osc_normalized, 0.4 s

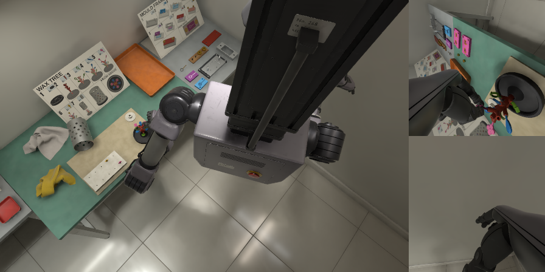R 584 -423 273, 6 -1 -100, 56 -83 4, 96, tips 15 -12 123, 26 105 124, 5 106 125, -16 106 122, -40 102 103. L 194 483 123, -5 84 -54, -90 20 38, 0, tips 14 -39 124, 21 -52 126, 5 -44 66, -12 -41 59, -28 -39 53. Base. Camera -347 65 1432, 39 7 -92, 27 -96 4

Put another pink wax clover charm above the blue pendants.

[0.000, 0.000, 0.000, 0.000, 0.000, 0.000, -1.00, 0.000, 0.000, 0.000, 0.000, 0.000, 0.000, 0.000, 0.000, 0.000, 0.000, 0.000, 0.000, 0.000, 0.000, 0.000, 0.005, -0.001, -0.005, 0.006, 0.084, -0.028, 1.00, -0.007, 0.031, 0.013, 0.005, -0.028, 0.017, 0.000, 0.000, 0.000, 0.000, 0.000, 0.000, 0.000, 0.000, 0.000, 0.000, 0.000, 0.000]
